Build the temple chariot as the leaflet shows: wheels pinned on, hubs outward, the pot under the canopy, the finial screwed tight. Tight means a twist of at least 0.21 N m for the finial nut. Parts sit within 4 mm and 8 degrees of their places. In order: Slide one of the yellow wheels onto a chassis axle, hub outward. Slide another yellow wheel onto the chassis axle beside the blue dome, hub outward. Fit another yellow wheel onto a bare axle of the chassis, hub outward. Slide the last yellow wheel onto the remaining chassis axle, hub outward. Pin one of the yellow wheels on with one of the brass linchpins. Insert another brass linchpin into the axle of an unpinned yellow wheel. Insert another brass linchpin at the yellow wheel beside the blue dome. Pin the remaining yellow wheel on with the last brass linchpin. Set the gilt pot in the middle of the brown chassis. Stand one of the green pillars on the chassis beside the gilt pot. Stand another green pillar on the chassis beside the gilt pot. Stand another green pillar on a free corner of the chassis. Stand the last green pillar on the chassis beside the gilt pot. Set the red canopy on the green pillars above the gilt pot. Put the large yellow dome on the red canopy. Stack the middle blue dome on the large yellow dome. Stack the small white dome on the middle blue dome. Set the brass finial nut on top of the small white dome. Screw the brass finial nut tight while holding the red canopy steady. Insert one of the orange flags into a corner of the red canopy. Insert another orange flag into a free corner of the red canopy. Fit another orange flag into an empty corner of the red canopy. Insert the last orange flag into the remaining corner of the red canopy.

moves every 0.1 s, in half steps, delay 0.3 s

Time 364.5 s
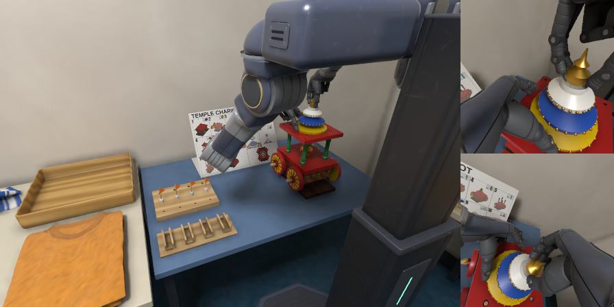C529 R582573485500600501503499600029t513523624i525565625m506569626r490543556l478542551e658517475 L572597491562576482463508407096t516511622i524396625m506394626r490460566l478461560e493586412

R500498500501472503500i499500500m501500499r500501505 Lt497496500
Rt500501500l500500502 Lt498496501
Rl500500502 Lt497495501m496504501
Rr500500502 Lt499495501
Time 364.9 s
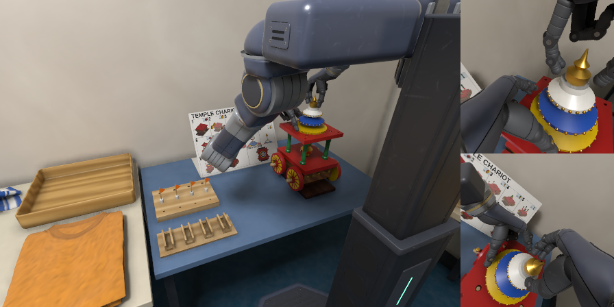C529 R582573485501600500464500593041t515519624i525574625m506574625r490541560l479539555e671520466 L572597491562576482463508407096t516512622i524396625m506394626r490460566l478461560e493586412

Rl500500502 Lt496495501
R501500498r500499501 Lt497496501
R501502498r500499501e503494499 Lt501496501
Rl501500501 Lt498496501
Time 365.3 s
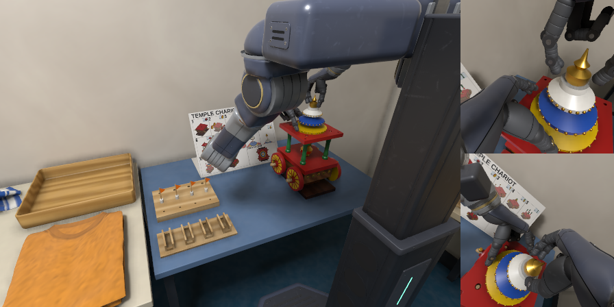C529 R582573485500600500461500592040t515520624i524574625m507574625r490541565l478539558e672521465 L572597491562576482463508407096t516512621i524396625m506394625r490460566l478461560e493586412

Lt496496501
Lt496496501
Lt498496501m497504502
Rt500504500i500496500m500496500 Lt497496501
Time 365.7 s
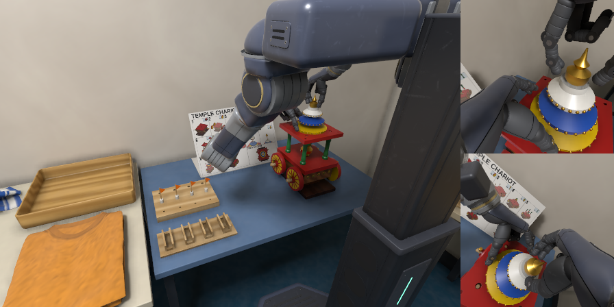C529 R583573485500600500461500592040t515520624i524574625m507574625r490540566l479539559e672520465 L572597491562576482463508407096t516512622i524396625m506394625r490460566l478461560e494586412

Rt500505500i500495500
Rt500505500i500495500m500496500 Lt501497501
Rt500504500i500495500m500496500 Lt498496501
Rt500499500i500495500m500496500
Ri500495500m500496500 Lt496496501m496504501
